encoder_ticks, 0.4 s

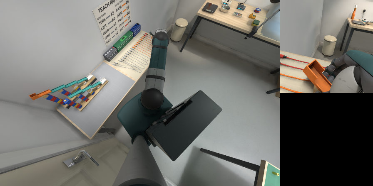R joints 49 76 55 2 45, 609 -570 810, 51 6 -86, 12 -99 0, 30, tips 16 25 124, 21 70 125, 4 70 125. Torso joints 657. Base. Camera -16 138 1583, 28 -23 -93, -62 -78 0
2601,2912,2677,2070,2563,30,16,25,124,21,70,125,4,70,125,657,0,0,2048

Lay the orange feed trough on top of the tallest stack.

2596,2951,2554,2222,2375,23,16,30,124,21,65,125,4,64,125,657,0,0,2048
